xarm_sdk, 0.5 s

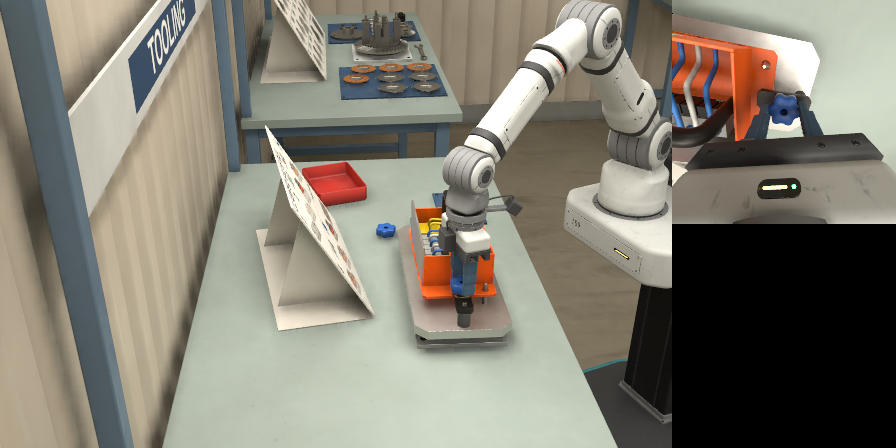R 625 205 122, 0 0 -100, 11 99 0, 41. Camera 1286 1265 905, -32 -82 -47, -92 38 -3
arm.set_servo_cartesian([624.6, 205.2, 121.7, 179.9, 0.0, 173.7])
arm.set_gripper_position(313)

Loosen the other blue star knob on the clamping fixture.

arm.set_servo_cartesian([623.6, 204.8, 122.5, 179.9, 0.1, 243.6])
arm.set_gripper_position(240)
